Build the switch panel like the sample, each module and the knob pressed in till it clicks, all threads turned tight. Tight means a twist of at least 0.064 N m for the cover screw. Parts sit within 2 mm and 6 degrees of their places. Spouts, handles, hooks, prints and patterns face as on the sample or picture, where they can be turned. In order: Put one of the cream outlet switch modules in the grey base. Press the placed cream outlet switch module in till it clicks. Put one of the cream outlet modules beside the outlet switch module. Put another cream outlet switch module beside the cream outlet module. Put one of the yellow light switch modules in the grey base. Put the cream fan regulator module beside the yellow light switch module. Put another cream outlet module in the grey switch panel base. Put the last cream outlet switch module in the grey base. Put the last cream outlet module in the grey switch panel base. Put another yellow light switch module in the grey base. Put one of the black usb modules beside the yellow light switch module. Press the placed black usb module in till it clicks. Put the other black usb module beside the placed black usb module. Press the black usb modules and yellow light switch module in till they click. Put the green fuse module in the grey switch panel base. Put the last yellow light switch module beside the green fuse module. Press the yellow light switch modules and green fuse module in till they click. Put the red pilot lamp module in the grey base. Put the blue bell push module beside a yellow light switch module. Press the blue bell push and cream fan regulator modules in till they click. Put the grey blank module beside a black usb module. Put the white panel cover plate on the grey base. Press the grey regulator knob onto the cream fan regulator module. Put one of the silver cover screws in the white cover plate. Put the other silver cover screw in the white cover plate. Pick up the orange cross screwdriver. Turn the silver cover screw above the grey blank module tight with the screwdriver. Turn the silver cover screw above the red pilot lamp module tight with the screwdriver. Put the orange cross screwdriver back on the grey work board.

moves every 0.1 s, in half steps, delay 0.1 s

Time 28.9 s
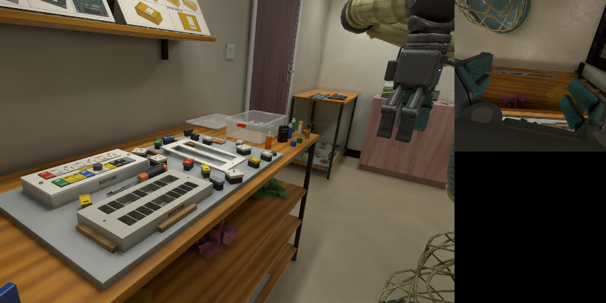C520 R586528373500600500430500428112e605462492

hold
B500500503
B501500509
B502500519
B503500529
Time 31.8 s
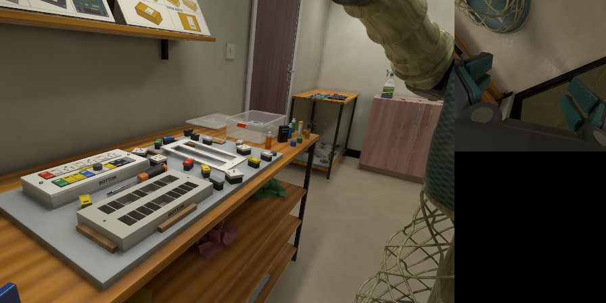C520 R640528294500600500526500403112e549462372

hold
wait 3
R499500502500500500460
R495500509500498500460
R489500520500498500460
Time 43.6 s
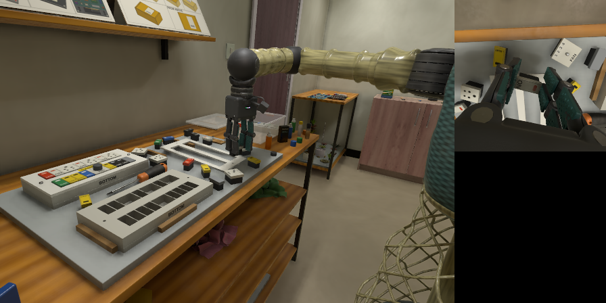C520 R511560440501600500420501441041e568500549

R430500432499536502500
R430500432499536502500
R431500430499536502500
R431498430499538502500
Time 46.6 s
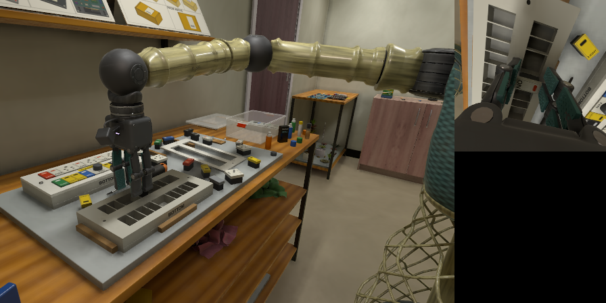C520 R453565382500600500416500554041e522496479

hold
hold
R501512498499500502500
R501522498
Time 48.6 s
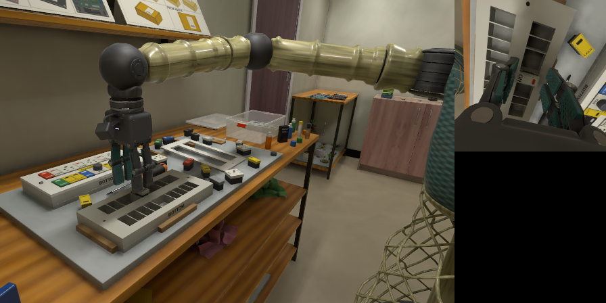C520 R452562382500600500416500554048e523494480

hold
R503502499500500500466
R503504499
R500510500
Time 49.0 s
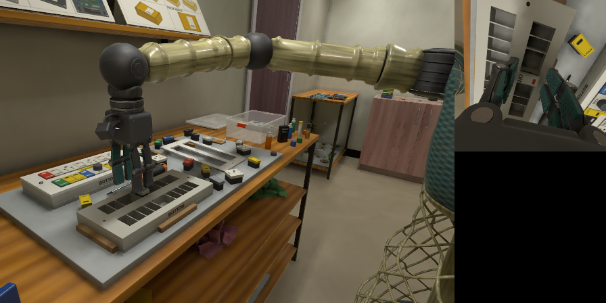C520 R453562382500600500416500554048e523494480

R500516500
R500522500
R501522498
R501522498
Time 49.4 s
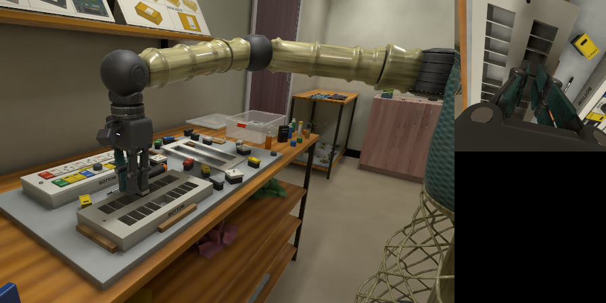C520 R453566382500600500416500554014e522496480

R501532498
R500530500
hold
hold
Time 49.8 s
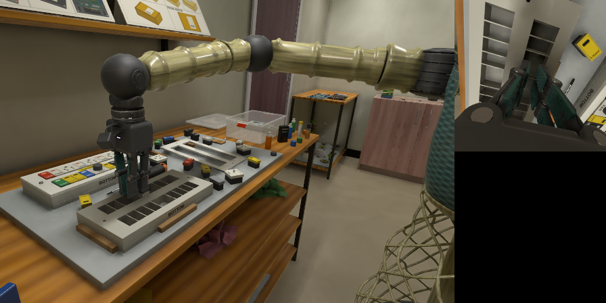C520 R453567382500600500416500554014e522496479

R502510501
R500494500
R500490500
R502486501498500499539
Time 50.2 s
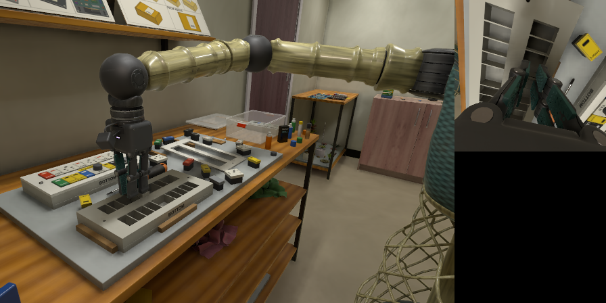C520 R452566382500600500416500554014e522496479

R508490507500494500500e504506514
R514498520500488500500e506506525
R527502539500480500500
R541500558500474500500
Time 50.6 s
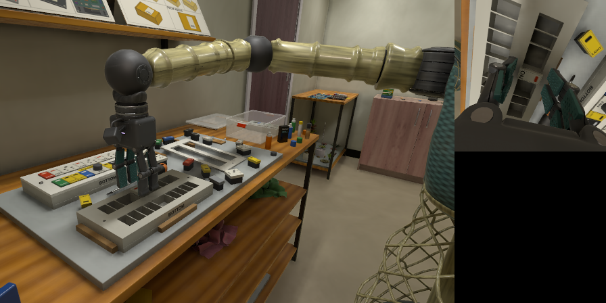C520 R455565385500600500412500548053e523496482

R555498576500472500500
R561498586498472499500
R564498592499472497500
R564498592501472498500e553506598
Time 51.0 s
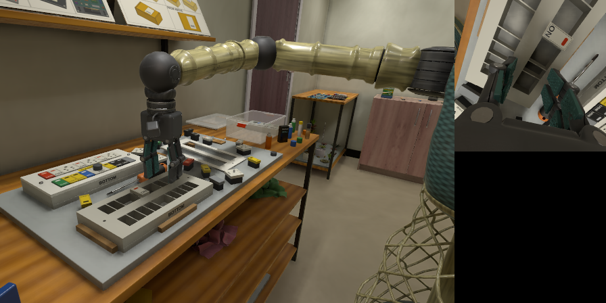C520 R467565402499600500404500529053e530495501

R564498592501472498500
R566500592501470498500
R566498592501472498500
R566498592501472498500
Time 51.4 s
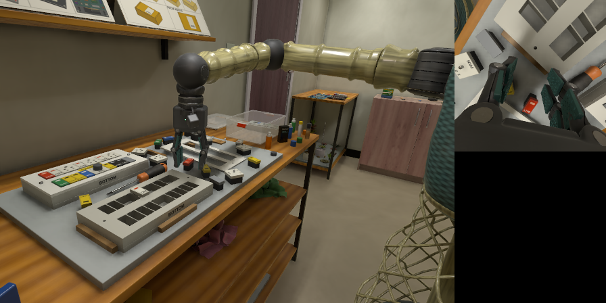C520 R481565422499600500400499507053e543496522

R565498594501472498500
R565500594501472498500e579512580
R564500592501472498500e584514577
R566500592501472498500e587512572
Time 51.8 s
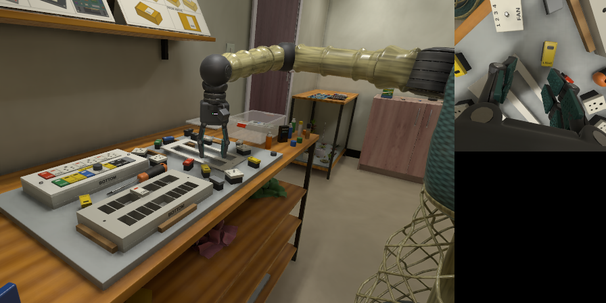C520 R495565443499600500401499486053e560497541

R566498592501472498500e596512573
R566496592501470498500e596514565
R565500590501472498500
R561500586501472498500
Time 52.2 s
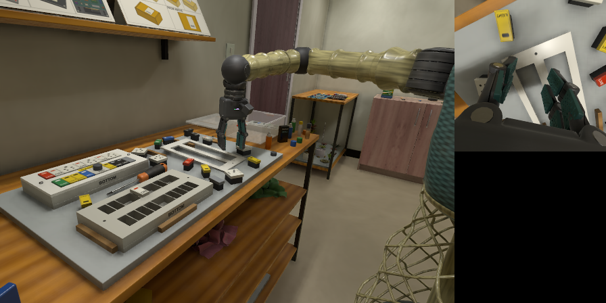C520 R509565463499600500407499464053e580500557

R551500574501472498500
R539502558501472498500
R526506536501478498500
R516510522503484499500
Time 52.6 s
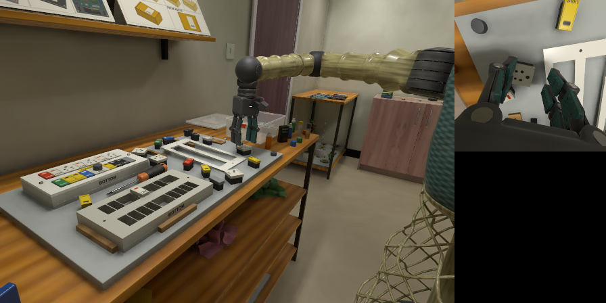C520 R519565478500600499416500446053e600502566

R508506509
R502502501500498500500
R501498498
hold
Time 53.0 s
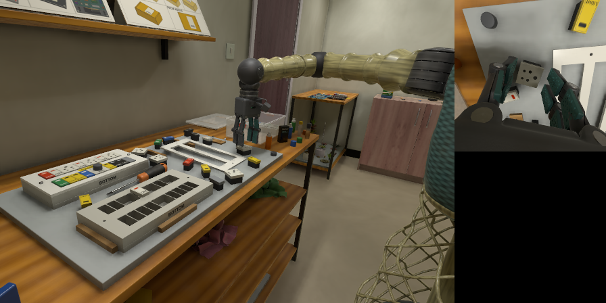C520 R520567480500600500419500441053e603503568

R501500498
R500506500
R499512502
R500516500
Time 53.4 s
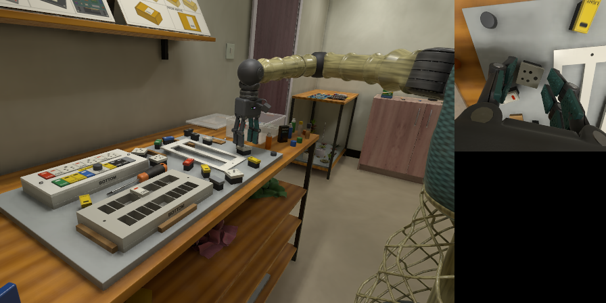C520 R520568480500600500419500441053e603503568

R500518500
R500514500
R501510498
R501504498
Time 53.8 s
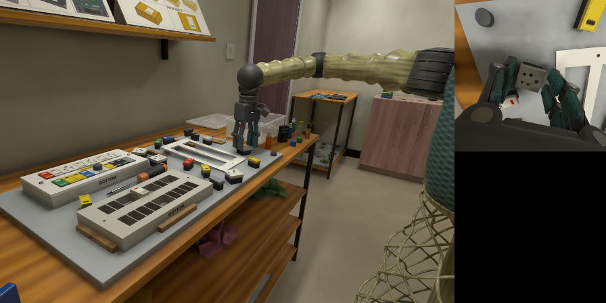C520 R520571481500600500419500442053e603503568

hold
R501498498500500500479
hold
hold
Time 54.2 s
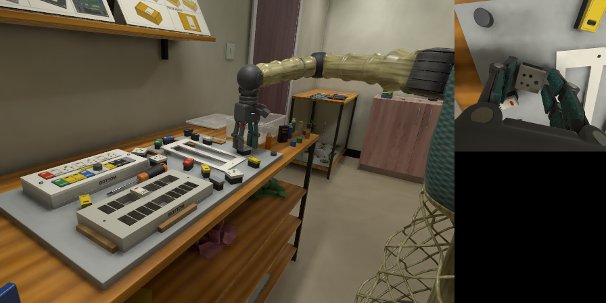C520 R520572480500600500419500442041e603504568

R500500500
hold
hold
R501488498
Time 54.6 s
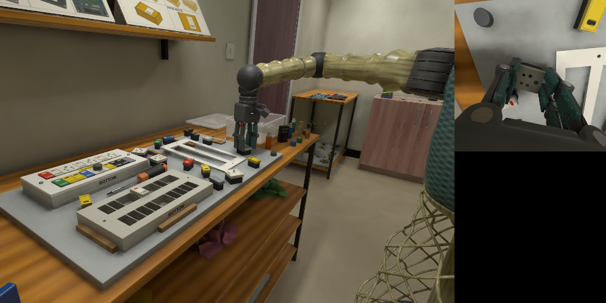C520 R520572480500600500419500442041e603504568

R501474498
R495460490500506500500
R488450479500512500500
R475456462500518500500
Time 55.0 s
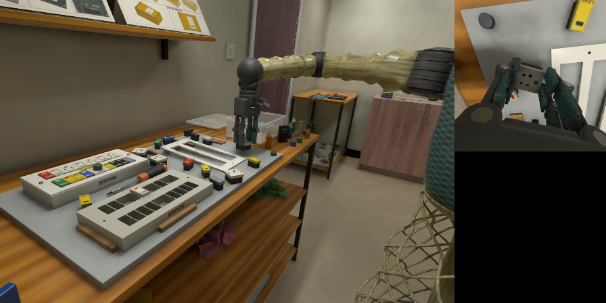C520 R519565479500600499417500444041e603503568

R462466445502524501500
R449482428502526501500
R442494415500526500500
R440500410500526500500e404488446
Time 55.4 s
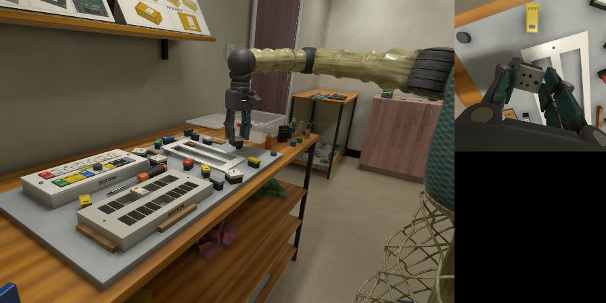C520 R510559466500600500409500460041e589499561

R440500410499524502500
R442500410499524502500
R441498412499526502500
R439498412499526502500
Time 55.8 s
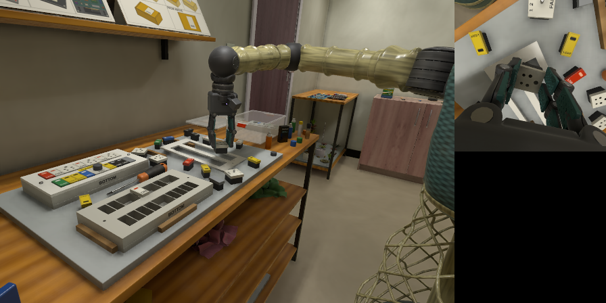C520 R497559447501600500402501478041e568496548

R439500412499526502500
R439500412499526502500e427496422
R441500412499526502500e433498422
R441498412499526502500e437496419
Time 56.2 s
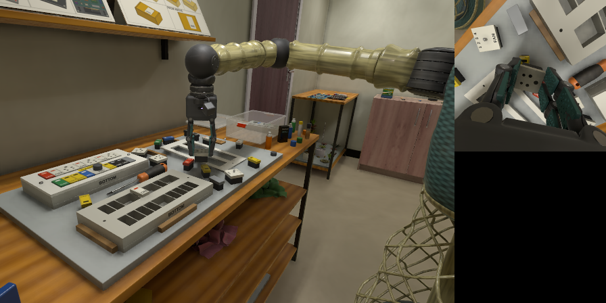C520 R484559427501600500400501498041e550494531

R439496412499526502500e440496416
R439498412501526503500
R439502412501526503500
R439500412499524502500
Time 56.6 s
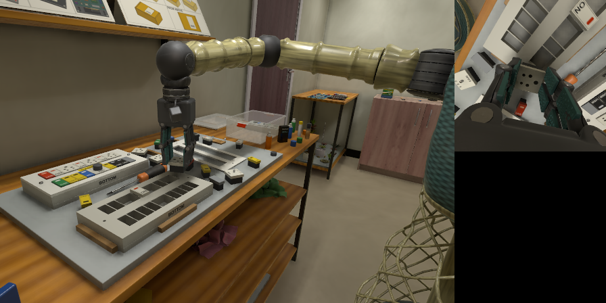C520 R469559405501600500402501520041e533493507

R441500412499524502500
R441500414499526502500
R443500419499526502500e464510407
R452500431499526502500
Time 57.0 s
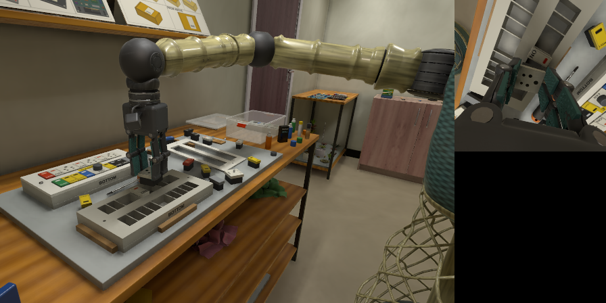C520 R457559388501600500407501537041e526492490

R463502447501524503500
R476504466501520503500
R484506480499514502500
R492506493499508502500
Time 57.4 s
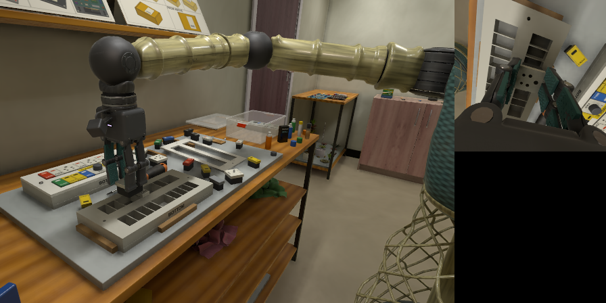C520 R450560378501600500414500552041e521494475

hold
hold
hold
hold
hold
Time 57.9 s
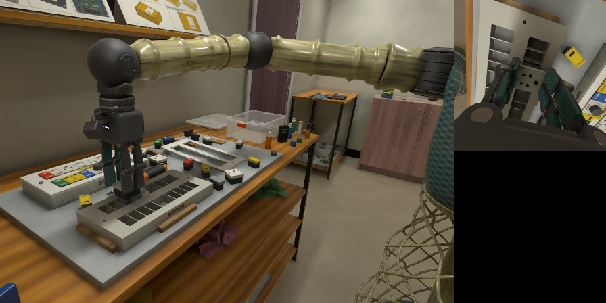C520 R450560377500600500415500553041e521494474

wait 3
R502504501
R502508501
R500510500
R500512500
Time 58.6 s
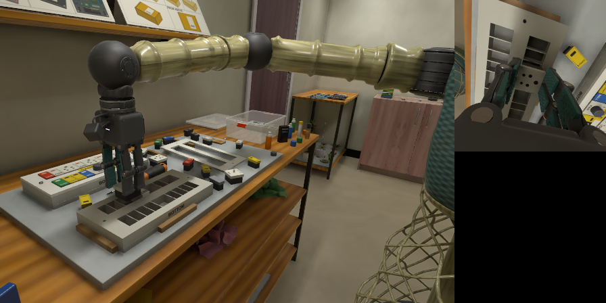C520 R450562377500600500416500553041e521494474

R500516500
R502518501
R502514501
hold
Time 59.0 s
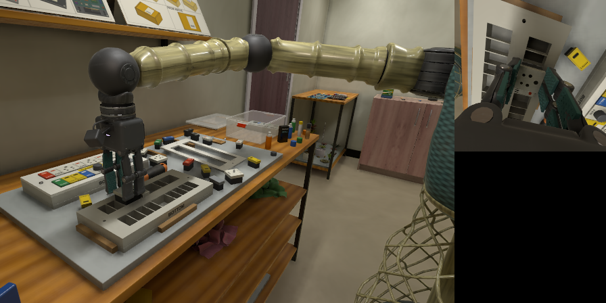C520 R450565377500600500416500554041e521496474

hold
hold
R502510501
R502522501
R502530501
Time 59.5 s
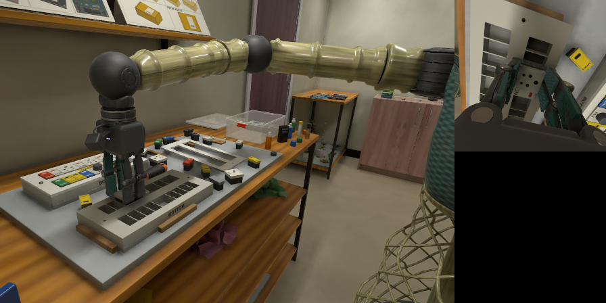C520 R450567377500600500416500554041e521496474

R502528501
R502528501
hold
hold
